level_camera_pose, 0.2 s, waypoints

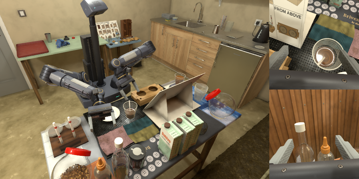R -135 522 462, 29 0 -96, -96 0 -29, 89. L -13 616 819, 51 74 -43, -64 0 -77, 108. Base. Camera 782, 0 58 82, 100 0 0
R466631366529500404404500471089 L497654455551574457436500423108 B500500500

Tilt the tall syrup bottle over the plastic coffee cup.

R472643367529500404404500471089
